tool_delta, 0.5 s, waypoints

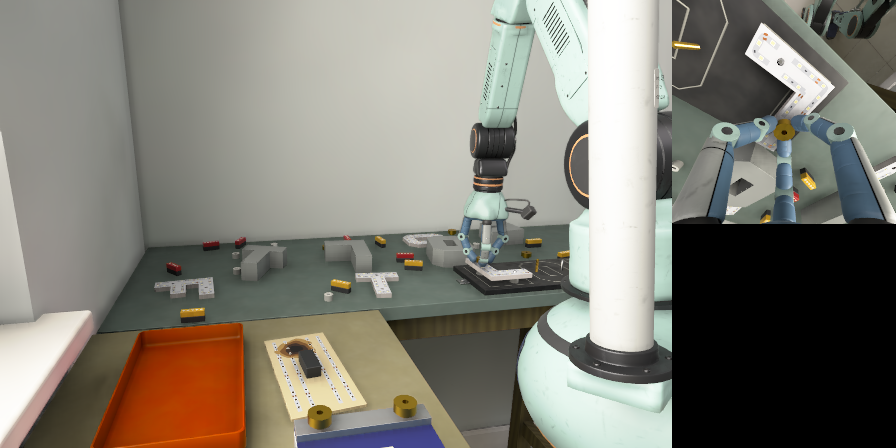R 318 332 980, 0 100 0, -95 0 -31, 19, tips 0 -17 146, 16 9 146, -15 9 146. Base. Camera 381, 0 25 97, 100 0 0

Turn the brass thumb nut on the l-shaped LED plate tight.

R500500499500500631485t500510495i487493493m512492493 B500500500
